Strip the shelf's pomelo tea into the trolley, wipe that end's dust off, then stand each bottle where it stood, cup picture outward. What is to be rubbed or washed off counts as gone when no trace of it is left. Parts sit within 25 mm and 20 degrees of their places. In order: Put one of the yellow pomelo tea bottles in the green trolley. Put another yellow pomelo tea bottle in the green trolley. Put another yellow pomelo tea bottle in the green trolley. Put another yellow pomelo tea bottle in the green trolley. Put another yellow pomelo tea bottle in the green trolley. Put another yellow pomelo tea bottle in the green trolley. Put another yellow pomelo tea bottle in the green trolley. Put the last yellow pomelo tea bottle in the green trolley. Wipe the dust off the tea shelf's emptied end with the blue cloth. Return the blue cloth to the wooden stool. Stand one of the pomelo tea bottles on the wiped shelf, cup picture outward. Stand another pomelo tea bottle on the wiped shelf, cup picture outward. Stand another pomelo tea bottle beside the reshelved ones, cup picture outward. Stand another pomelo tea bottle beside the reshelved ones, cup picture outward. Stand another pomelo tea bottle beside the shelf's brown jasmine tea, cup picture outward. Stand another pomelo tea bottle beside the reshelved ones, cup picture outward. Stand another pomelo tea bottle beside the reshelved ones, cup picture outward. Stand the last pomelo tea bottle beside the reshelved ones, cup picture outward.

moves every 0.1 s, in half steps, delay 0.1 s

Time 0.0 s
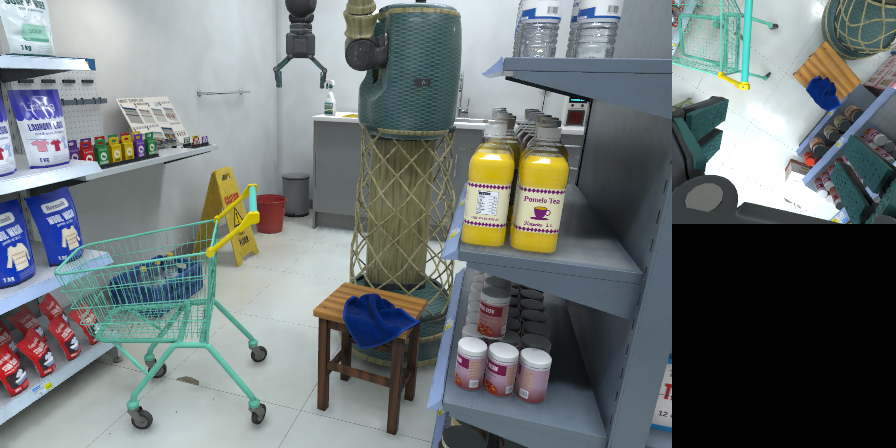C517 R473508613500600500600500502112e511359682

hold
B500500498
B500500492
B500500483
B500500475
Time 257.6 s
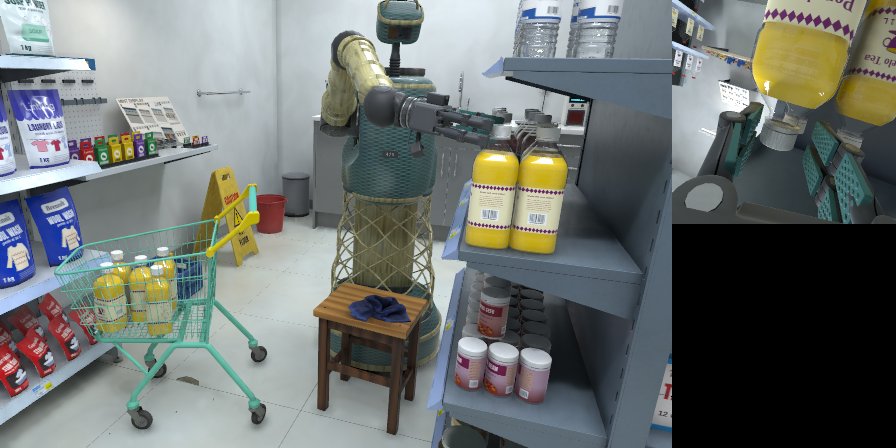C517 R571523481582515444556500583055e508480628

R422492550504502506500e453432538
R416502557510506512500e460424549
R426514564515512521500
R438524566519514527500
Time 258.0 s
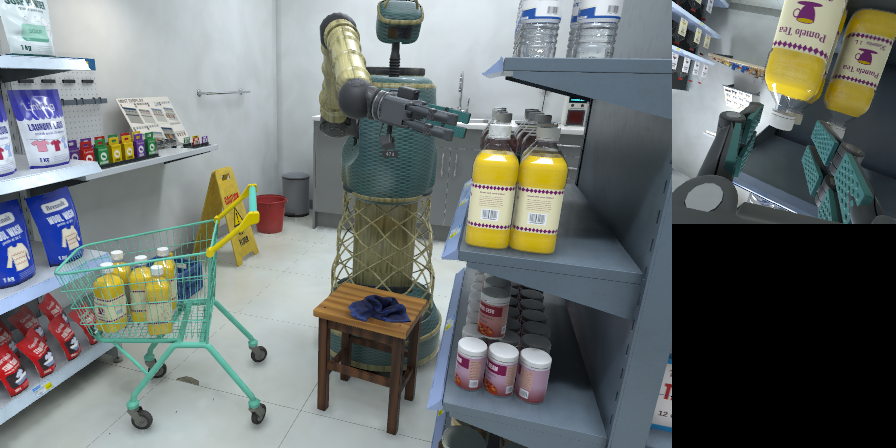C517 R553523493579522442559500580055e499461639

R444526566523516527500
R444530566525516527500
R440532566525516527500
R440532566525516527500
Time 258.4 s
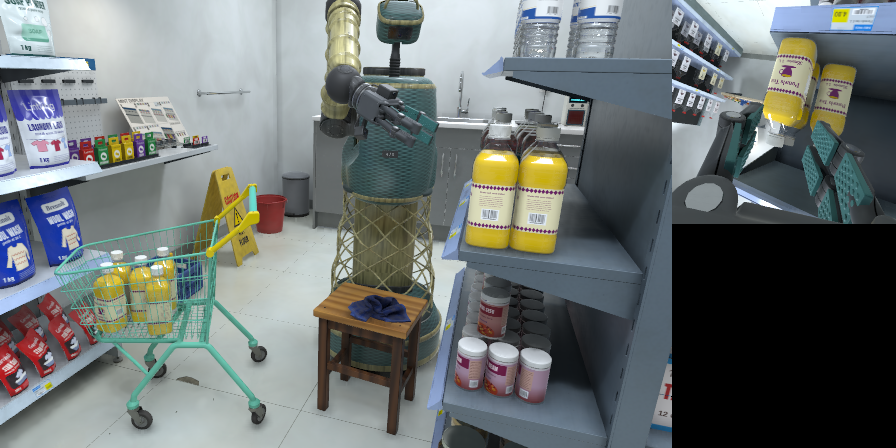C517 R540529507565545439569500573055e507447652

R438530566527516527500
R434532566529516527500e563472540
R432534566529516525500e537476535
R428534568529516523500e521478531
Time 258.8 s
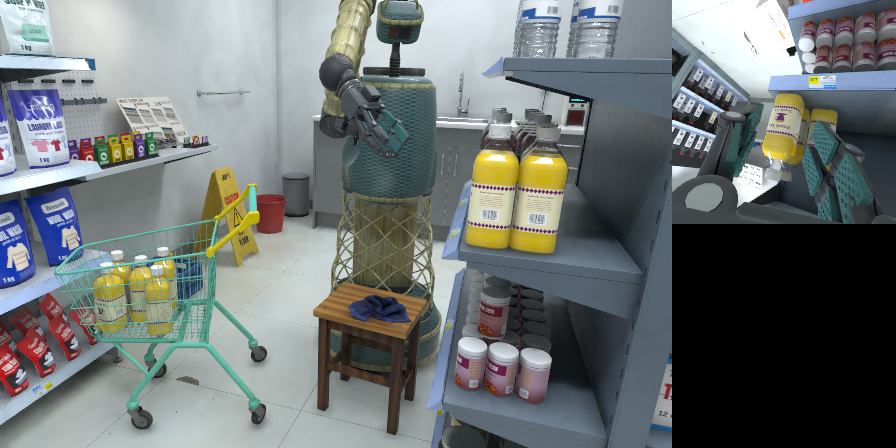C517 R526536522547567443577500564055e518440661

R422536567529516523500e519484525
R420536567531516523500e515490517
R420538565531514521500e522498509
R414538563531512521500e514500500
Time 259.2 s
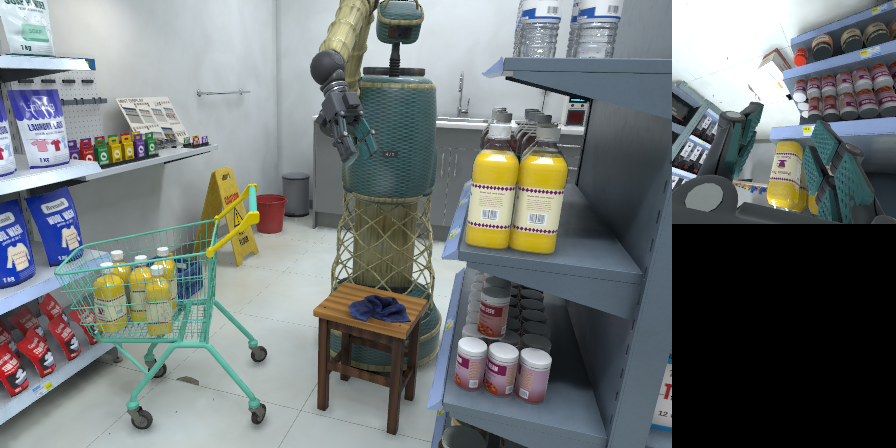C517 R511542535532582453583500556055e519437665

R412540561531512519500e508506494
R410538559529512517500e506510488
R408538557529510517500e509516480
R406536553528508515500e507522474
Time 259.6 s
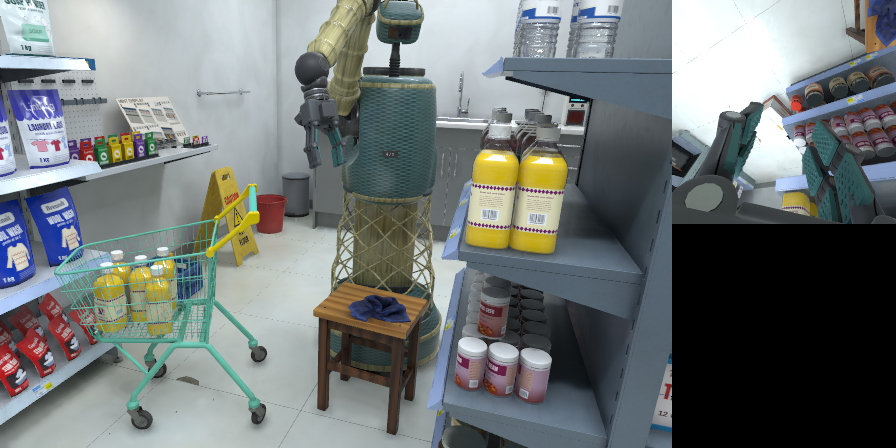C517 R492551548517594470588500548055e520438664

R404538549526506515500e499526470
R402538545524506513500e491528468
R399536541522504511500e481526465
R399536539520502511500e471528463
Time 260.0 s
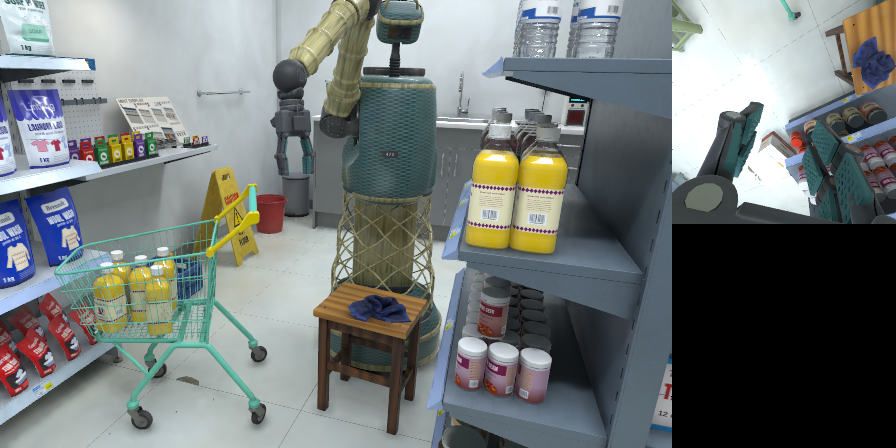C517 R469560561506599489590499543055e517443657

R401536537518500511500e465526467
R401540537514502508500e461526469
R403542539512502506500
R405542541510502506500e477536461
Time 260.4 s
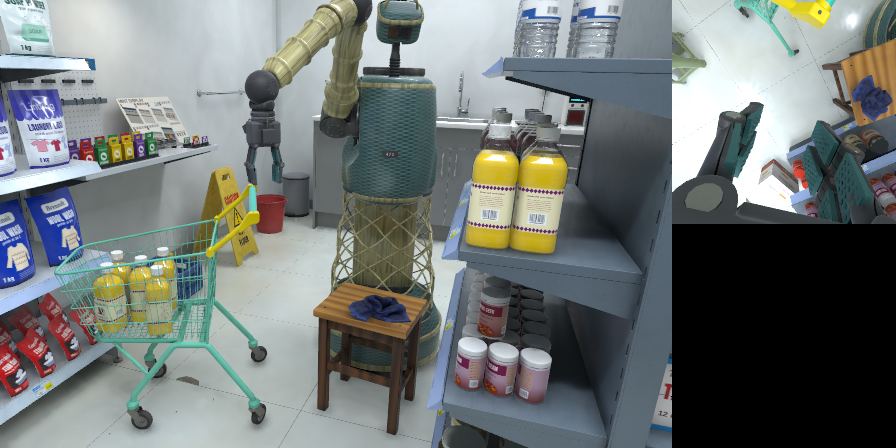C517 R450567568501600499591500542055e510447652

R405544541508502506500e477538463
R409544539508502504500e473540463
R407546541506502504500e469542465
R407548541e471544463
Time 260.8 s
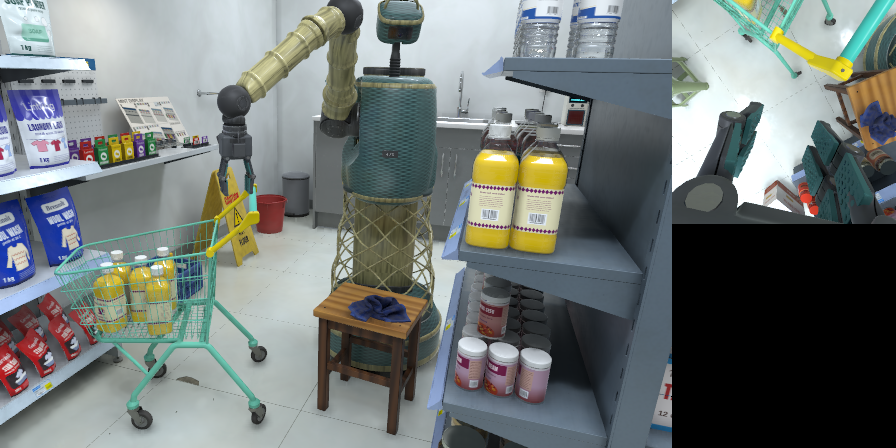C517 R426577578498600507591499541055e501457642

R411548543502502502500e467546465
R413548543502502502500e449536474
R413552543500504502500e436530484
R411552543e445540478
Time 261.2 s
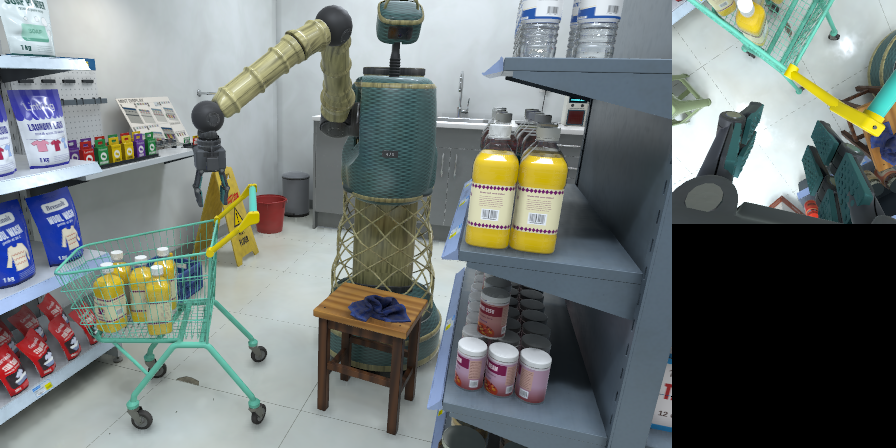C517 R409587586497600508592499540055e494463638

R413552543498502500500e443544478
R415550543498502500500e428532490
R414552547496504500500e418526501
R414554545e414526507
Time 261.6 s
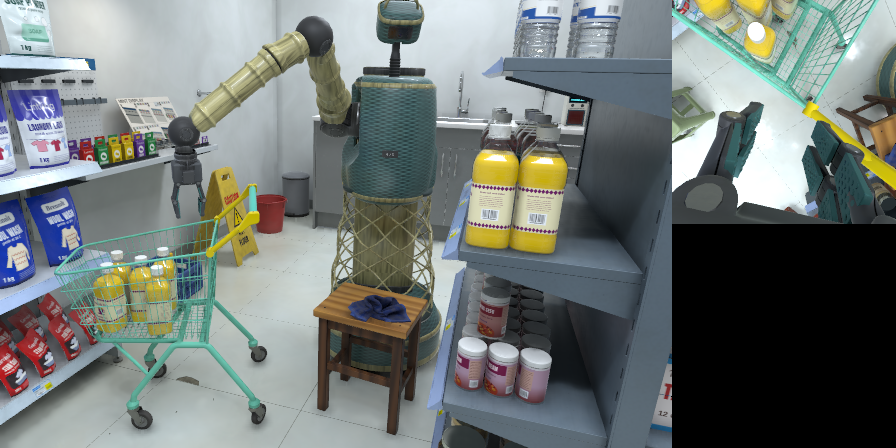C517 R387600597498600507593499537055e475473634

R417554543496504500500e412528509
R419554543494504500500e412528513
R423560543494504500500e411534515
R427570540494502500500e413542515
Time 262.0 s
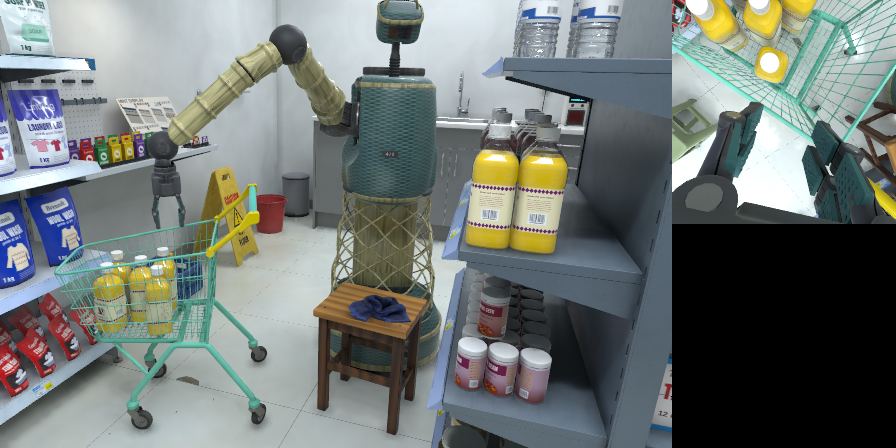C517 R371611605499600504594499535055e460478636

R441582532496502500500e422550511
R455592525496502500500
R471588515
R486578510
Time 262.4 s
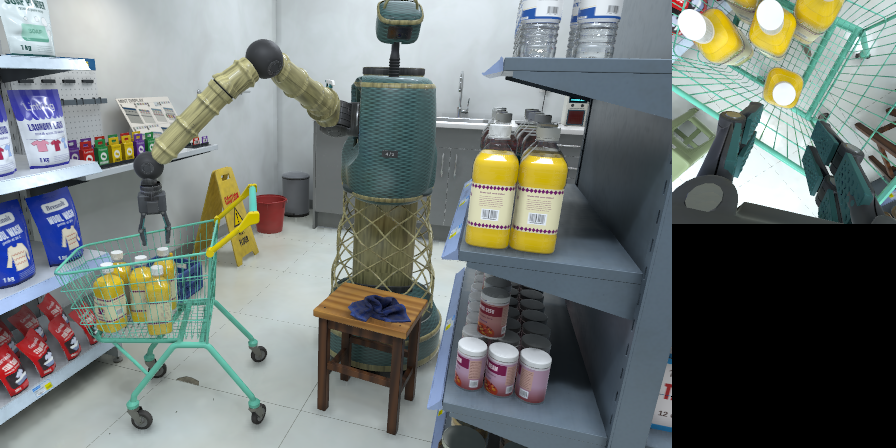C517 R357628612500600501594499534055e442489638

R496554502e478534499
R502532500e486518502
R502512500
hold
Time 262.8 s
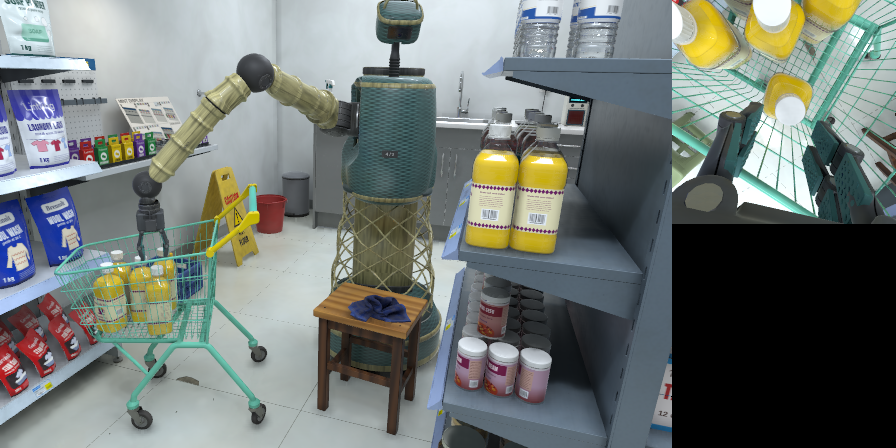C517 R355642614500600501594500533055e437498638

hold
hold
R502508502500502500500
R502520502
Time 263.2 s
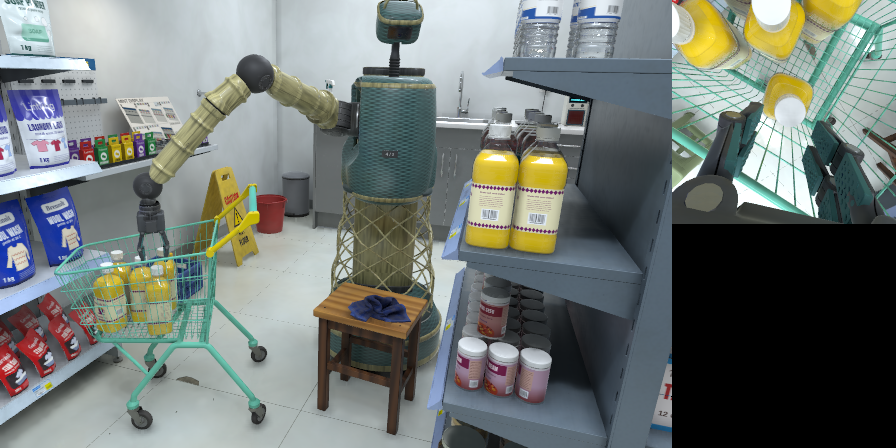C517 R355642614500600500594500533055e437499638

R504538502500504500500
R504548502
R502554502e484538497
R502550502e480534501
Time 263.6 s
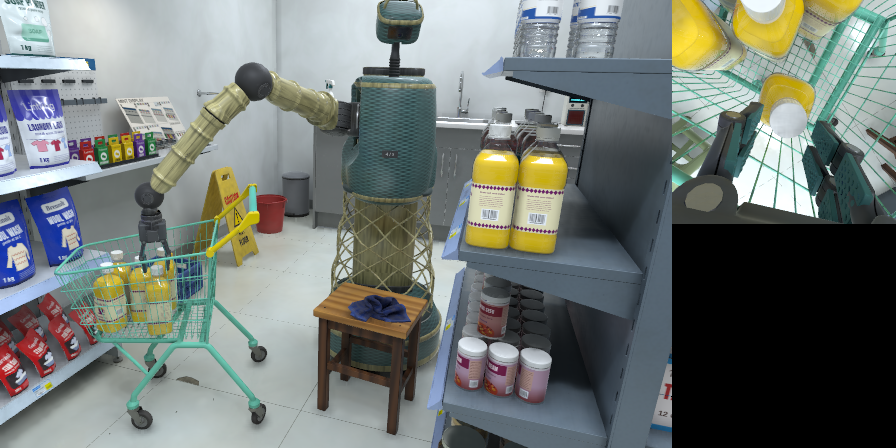C517 R356653614500600501595500531055e434507636

R502538502e488526500
R500524500
R502510500
hold
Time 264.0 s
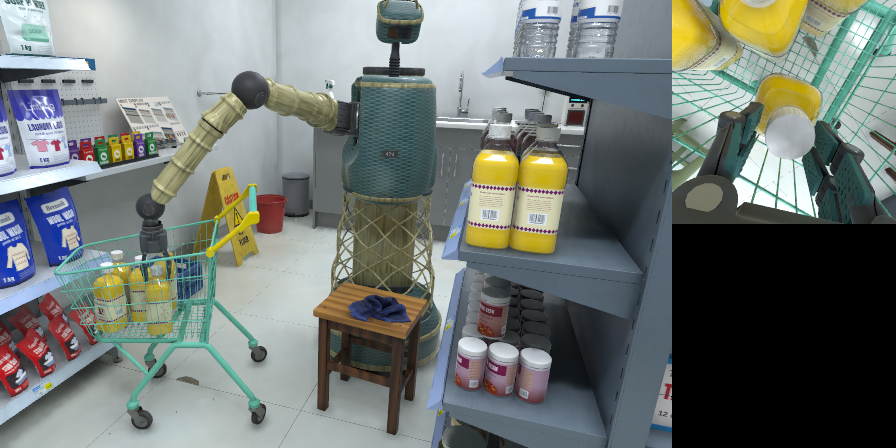C517 R356659614500600501595500531055e433511636

hold
hold
hold
R500500500500502500460
R500498500500502500460
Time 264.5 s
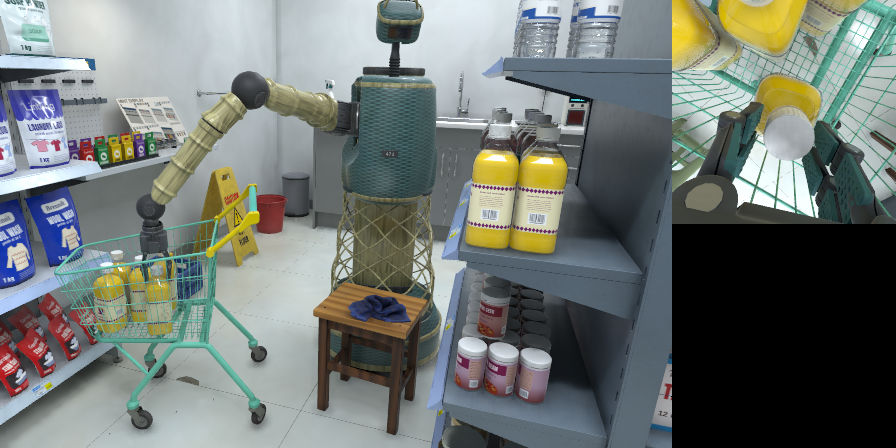C517 R356659614500600500595500531055e433511636

R502498500500500500460
R502500500500500500490
R502500500500500498490
R502500500500500498490
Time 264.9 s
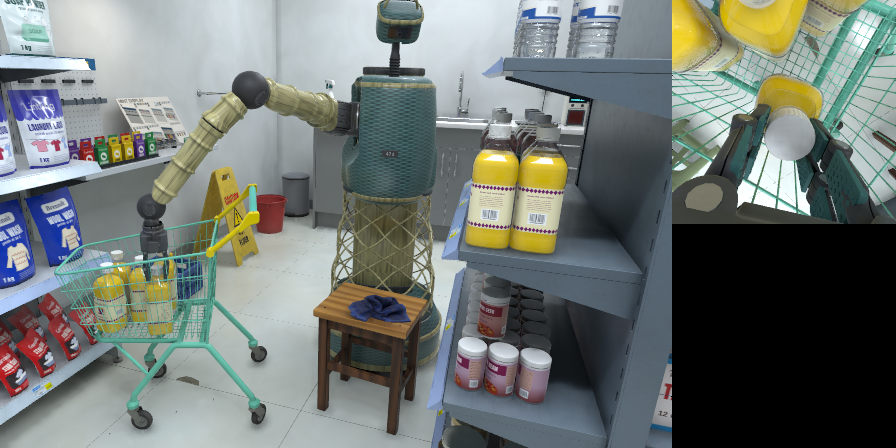C517 R355659614499600500595501531040e433511636

hold
hold
R502498500
R502490500
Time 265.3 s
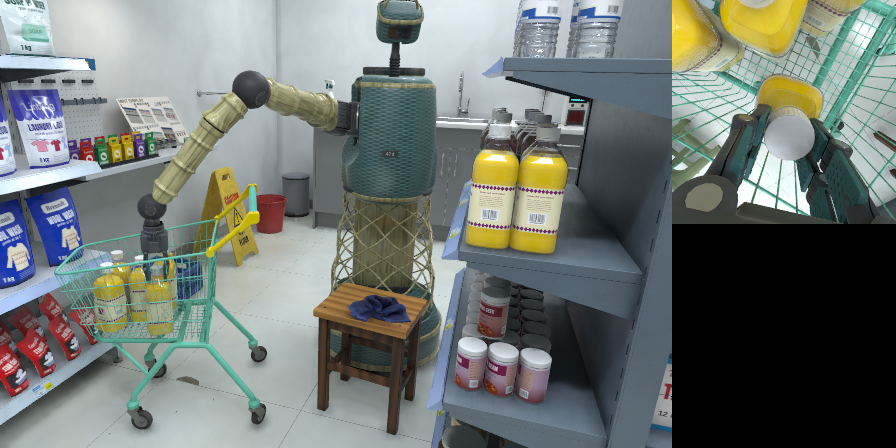C517 R356659614498600500595502530040e433511636

R502476500
R500456500
R498434500e514456504
R502416500e516442509
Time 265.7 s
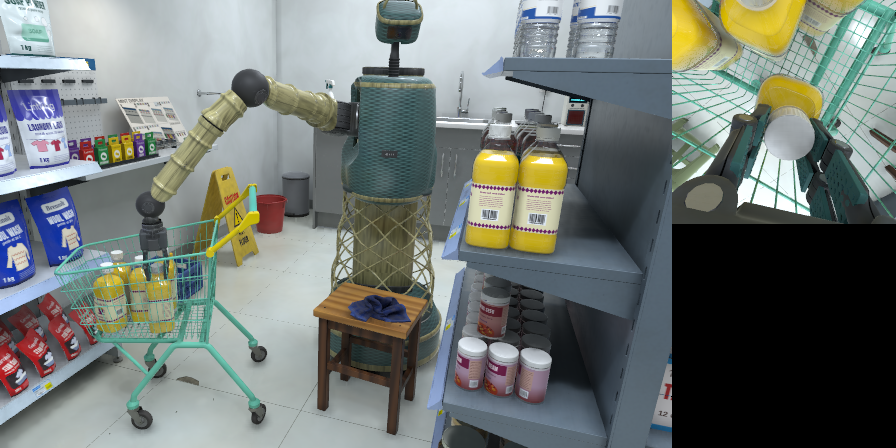C517 R356656614500600500595500530040e434508636

R502396502
R500384500
R500380500e534428511
R502380500e529426517
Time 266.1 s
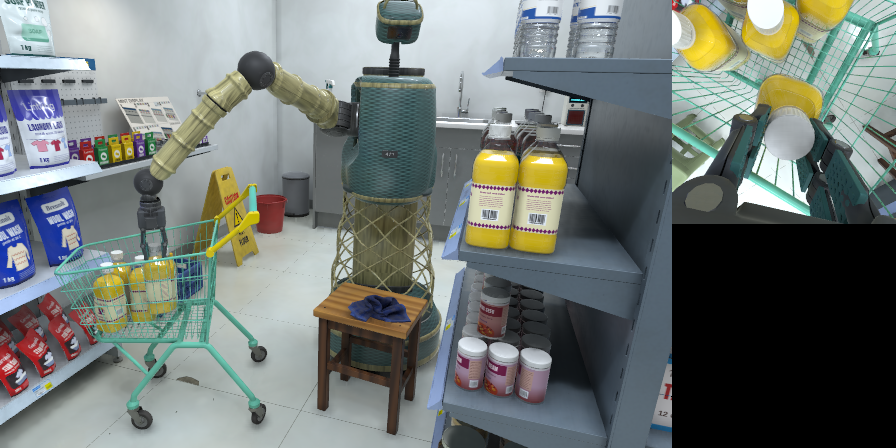C517 R356633614500600500595500531040e440490639

R500378500e533428517
R502378500e536436515
R502378500e537438517
R500378500e535440519
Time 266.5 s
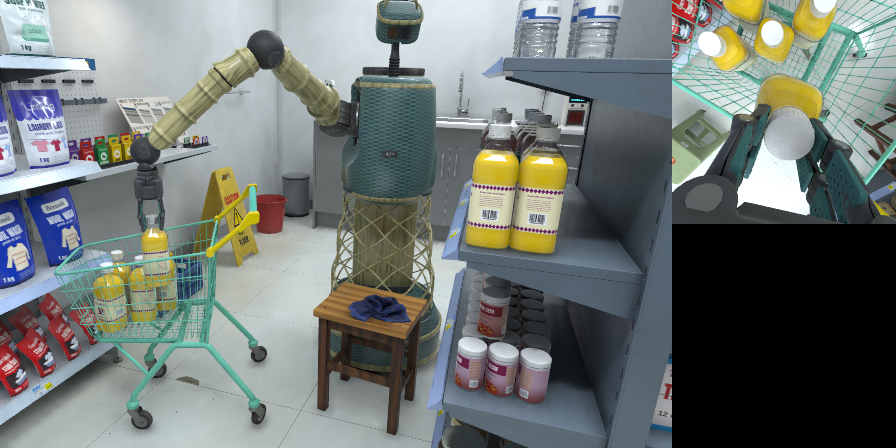C517 R356612614501600500595499531040e446479642

R506378498500498502500e537442519
R518382493498496500500e541442521
R537392481496496500500e549440522
R559406468492492500500e555440522
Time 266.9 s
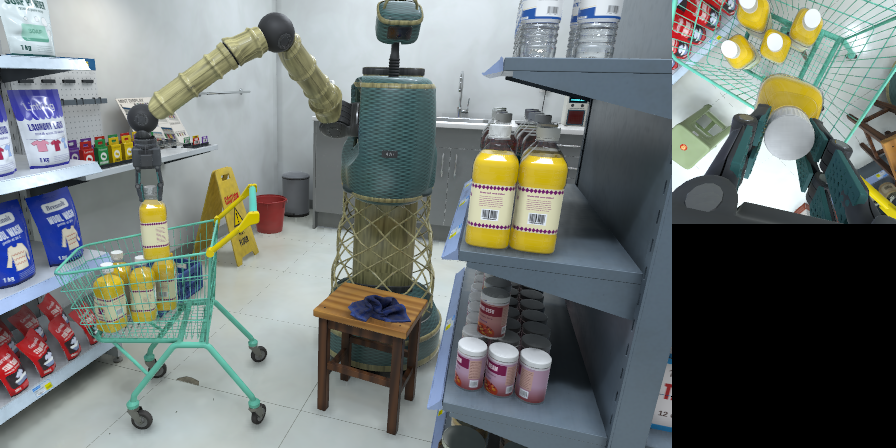C517 R358585613502600499595499532040e456463648

R577420459490488500500e559442522
R588434455490488498500e557448524
R590442453488488496500e551454524
R592446453488486494500e549456526
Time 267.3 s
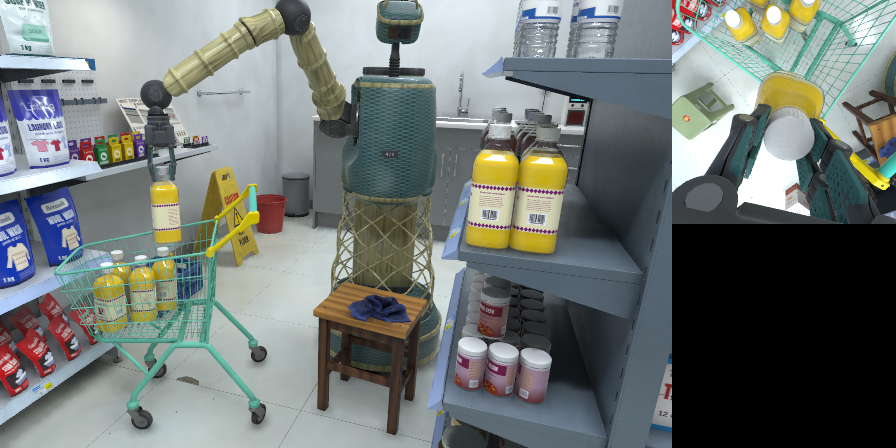C517 R375571604503600491592500540040e469451653

R594444451488486494500e547458528
R594444453486488494500e543458529
R594444455486488494500e539460533
R596446455484486491500e535462535
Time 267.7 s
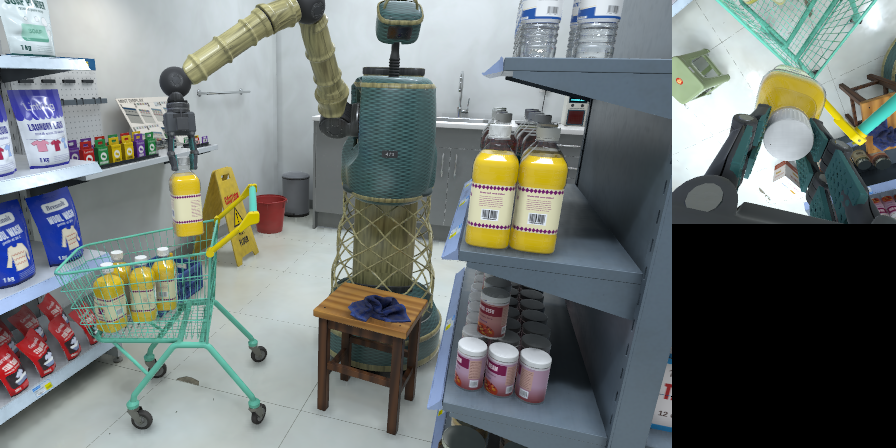C517 R395561593510598483588500548040e479442659

R596448455484486491500e531466535
R595448457484486489500e525466537
R595446457484486489500e521468537
R597448459482486487500e517470539
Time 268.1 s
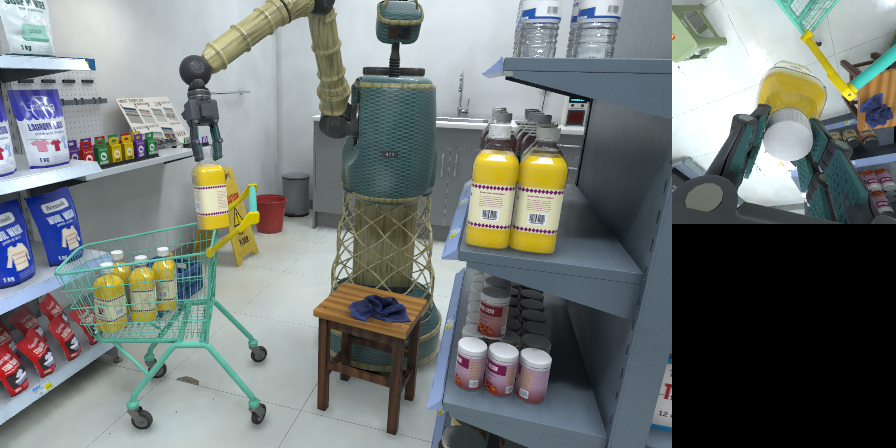C517 R413553585517595475583500556040e484437665

R599450461482486485500e511472538
R599450461480486485500e503474540
R599450463480486485500e499476538
R601452465481486483500e491478536
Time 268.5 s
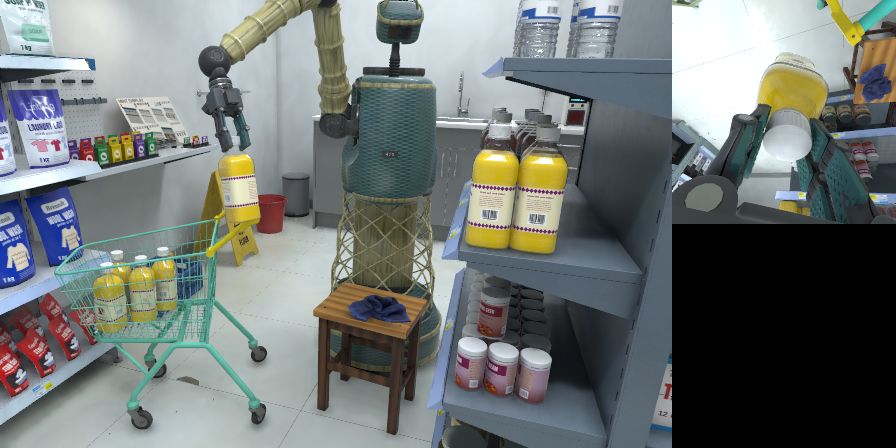C517 R434543575529589465576500565040e487431673

R603454467481486479500e481480535
R603456467479486477500e473484533
R603458467479486477500e467490529
R605460467479486475500e461494523
